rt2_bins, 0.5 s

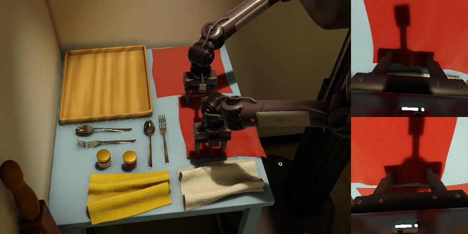R 346 -154 13, 0 0 -100, 100 0 0, 69. L 346 74 13, 0 -1 -100, -100 1 0, 70. Base. Camera 549 809 1039, -8 -65 -75, -99 12 0

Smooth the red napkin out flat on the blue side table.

0 128 128 129 128 128 128 96 128 130 130 128 128 128 93 128 128 128
